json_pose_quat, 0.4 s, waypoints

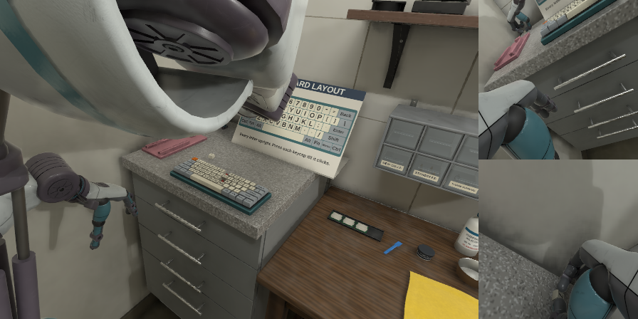R 939 171 874, 33 4 -94, 54 81 22, 2, tips 24 41 133, 27 74 136, 9 54 93. L 292 200 783, 2 2 -100, -100 1 -2, 119, tips 22 14 152, 30 -130 154, 6 -130 154. Base. Camera -162 -305 1332, 84 28 -47, 35 -93 7
{"right": {"position": [0.939, 0.171, 0.874], "rotation": [0.154, 0.298, 0.940, 0.070], "gripper": 0.002, "thumb": [0.024, 0.041, 0.133], "index": [0.027, 0.074, 0.136], "middle": [0.009, 0.054, 0.093]}, "left": {"position": [0.292, 0.200, 0.783], "rotation": [0.014, -0.702, 0.712, 0.001], "gripper": 0.119, "thumb": [0.022, 0.014, 0.152], "index": [0.030, -0.130, 0.154], "middle": [0.006, -0.130, 0.154]}, "base": [0.000, 0.000, 0.000]}

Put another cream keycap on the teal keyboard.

{"right": {"position": [0.940, 0.171, 0.872], "rotation": [0.154, 0.298, 0.940, 0.069], "gripper": 0.004, "thumb": [0.024, 0.040, 0.133], "index": [0.027, 0.073, 0.135], "middle": [0.009, 0.054, 0.091]}, "left": {"position": [0.292, 0.200, 0.782], "thumb": [0.021, 0.014, 0.152]}}
